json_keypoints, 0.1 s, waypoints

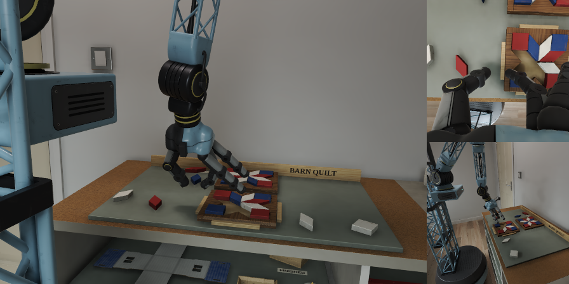R 494 -139 94, 38 4 -93, 10 -99 0, 30, tips 0 -27 176, 30 125 157, 0 26 178, -30 125 157. Camera -352 -446 391, 93 29 -21, 30 -95 2
{"arm": {"points": [448.5, -143.1, 205.0, 491.2, -113.8, 93.9, 496.2, -163.3, 93.9], "thumb": [0.0, -27.4, 175.7], "index": [30.3, 124.5, 157.0], "middle": [0.0, 25.7, 178.1], "ring": [-30.3, 124.9, 156.9]}}

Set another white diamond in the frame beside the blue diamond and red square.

{"arm": {"points": [460.1, -64.0, 210.0, 506.3, -36.0, 100.0, 509.9, -85.8, 100.2], "thumb": [0.0, -26.9, 175.6], "index": [30.3, 124.9, 156.8], "middle": [0.0, 25.6, 177.8], "ring": [-30.3, 124.8, 157.0]}}
